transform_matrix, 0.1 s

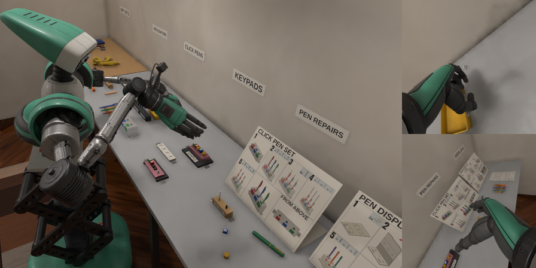R 477 -291 408, 66 46 -59, 43 -88 -20, 96, tips 15 -12 123, 21 106 124, 4 106 125, -13 107 122, -28 104 102. L 553 358 67, -3 -1 -100, -96 -28 3, 17, tips 17 -24 107, 17 -69 107, 6 -44 74, -10 -40 66, -21 -39 59. Base. Camera 223 -1138 919, 27 79 -54, 95 -29 6
right matrix: 0.610 0.434 0.663 0.477 0.122 -0.878 0.462 -0.291 0.783 -0.201 -0.589 0.408; gripper: 0.096; thumb: 0.015 -0.012 0.123; index: 0.021 0.106 0.124; middle: 0.004 0.106 0.125; ring: -0.013 0.107 0.122; little: -0.028 0.104 0.102
left matrix: 0.282 -0.959 -0.029 0.553 -0.959 -0.282 -0.007 0.358 -0.001 0.030 -1.000 0.067; gripper: 0.017; thumb: 0.017 -0.024 0.107; index: 0.017 -0.069 0.107; middle: 0.006 -0.044 0.074; ring: -0.010 -0.040 0.066; little: -0.021 -0.039 0.059
base: 0.000 0.000 0.000

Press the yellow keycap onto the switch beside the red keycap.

left matrix: 0.289 -0.957 -0.024 0.567 -0.957 -0.289 0.000 0.413 -0.007 0.024 -1.000 0.062; gripper: 0.018; thumb: 0.016 -0.024 0.107; middle: 0.007 -0.044 0.074
